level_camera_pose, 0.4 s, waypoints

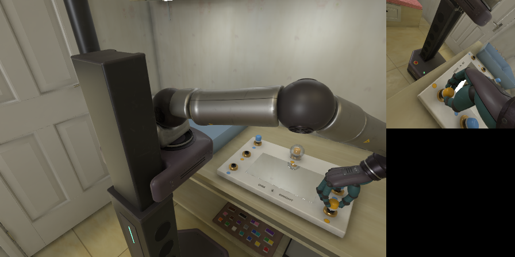R 400 530 434, 0 100 -1, -93 1 38, 18, tips 14 29 124, 24 61 125, 6 63 124, -9 40 61, -21 40 55. Base. Camera 606, -3 49 87, 100 5 0
R600633359500600499407501538018t500500500i500500500m500500500r500500500l500500500 B500500500

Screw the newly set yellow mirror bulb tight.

R600632359500600500484500599002t504526490i498486496m499489496r500500497l500501497
